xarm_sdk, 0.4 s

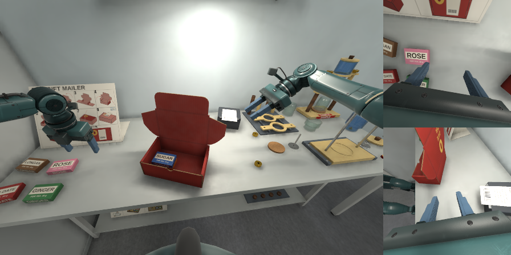R 584 -242 191, -4 74 -67, 100 5 0, 44. L 489 393 102, 13 10 -99, 0 -100 -10, 84. Base. Camera 116 -2 472, 80 -1 -60, -2 -100 0
right.set_servo_cartesian([583.9, -241.6, 191.3, -180.0, -48.1, 93.1])
right.set_gripper_position(337)
left.set_servo_cartesian([489.0, 392.8, 101.5, -174.3, -7.5, -0.6])
left.set_gripper_position(648)
base.move(0.0, 0.0, 0.0)

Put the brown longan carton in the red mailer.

right.set_servo_cartesian([584.1, -241.6, 191.6, -180.0, -48.1, 93.1])
left.set_servo_cartesian([489.9, 476.8, 95.7, -175.7, -9.9, 28.3])
